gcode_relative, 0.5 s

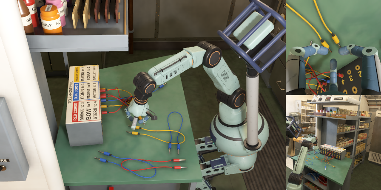R 506 254 58, 15 -4 -99, 95 28 14, 28, tips 0 -22 133, 19 11 132, -19 11 132. Base. Camera 521 1277 1112, -4 -76 -65, -100 3 2

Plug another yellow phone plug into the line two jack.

G91 G1 X-5.2 Y6.3 Z-7.4 A-0.1 B0.6 C-0.8 S27.9
